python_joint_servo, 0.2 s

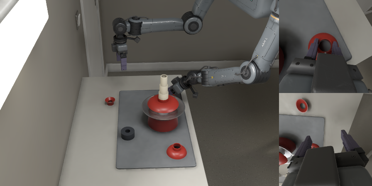R joints 19 3 10 76 -5 -95 -6, 537 -332 1041, 0 0 -100, 0 -100 0, 94. L joints 12 0 -80 62 17 -24 25, 330 -186 905, 51 -53 -68, -72 -69 0, 44. Torso joints 714. Base. Camera 850 1208 1918, -21 -80 -56, -96 27 -2
right.servo_j([0.333, 0.055, 0.183, 1.327, -0.090, -1.665, -0.101])
right.gripper.move(0.094)
left.servo_j([0.202, 0.004, -1.401, 1.083, 0.295, -0.416, 0.441])
left.gripper.move(0.044)
torso.move(0.714)
base.move(0.000, 0.000, 0.000)

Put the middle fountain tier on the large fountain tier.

left.servo_j([0.200, 0.022, -1.398, 1.135, 0.296, -0.448, 0.430])
left.gripper.move(0.034)
